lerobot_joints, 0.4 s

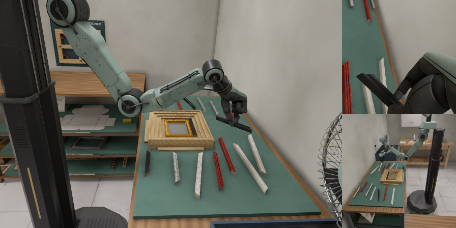R joints 13 29 94 24 -87 -54, 732 -67 191, 21 -18 -96, 74 67 4, 4, tips 21 40 148, 22 71 150, 8 54 75, -13 52 68. Torso joints 721. Base. Camera 404 -972 614, 6 91 -40, 100 -5 4
{"j1.pos": 13.3, "j2.pos": 29.1, "j3.pos": 93.7, "j4.pos": 23.6, "j5.pos": -87.1, "j6.pos": -54.3, "grip.pos": 3, "thumb_x.pos": 21.0, "thumb_y.pos": 39.7, "thumb_z.pos": 148.2, "index_x.pos": 21.5, "index_y.pos": 71.0, "index_z.pos": 150.0, "middle_x.pos": 8.4, "middle_y.pos": 54.1, "middle_z.pos": 75.4, "ring_x.pos": -13.3, "ring_y.pos": 51.8, "ring_z.pos": 67.5, "t1.pos": 721.3, "forward.pos": 0.0, "left.pos": 0.0, "turn_left.pos": 0.0}

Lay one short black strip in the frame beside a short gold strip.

{"j1.pos": 13.2, "j2.pos": 18.0, "j3.pos": 104.1, "j4.pos": 34.3, "j5.pos": -95.4, "j6.pos": -68.7, "grip.pos": 0, "thumb_x.pos": 23.0, "thumb_y.pos": 56.3, "thumb_z.pos": 143.1, "index_x.pos": 24.6, "index_y.pos": 54.2, "index_z.pos": 144.3, "middle_x.pos": 8.4, "middle_y.pos": 54.1, "middle_z.pos": 75.2, "ring_x.pos": -13.3, "ring_y.pos": 51.9, "ring_z.pos": 67.5, "t1.pos": 721.3, "forward.pos": 0.0, "left.pos": 0.0, "turn_left.pos": 0.0}
